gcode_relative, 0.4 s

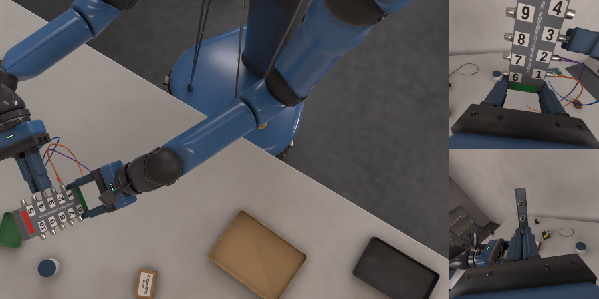R 642 -64 369, 49 86 -16, 80 -52 -32, 7. L 629 -5 278, 76 -50 -41, -48 -86 16, 60. Base. Camera 461 270 1326, -11 -9 -99, -62 78 0

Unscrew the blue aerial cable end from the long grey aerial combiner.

T1 G91 G1 X0.0 Y0.0 Z0.0 A0.0 B0.0 C0.0 S0.0
T2 G91 G1 X0.7 Y-0.2 Z0.6 A-0.2 B-0.1 C0.0 S49.7
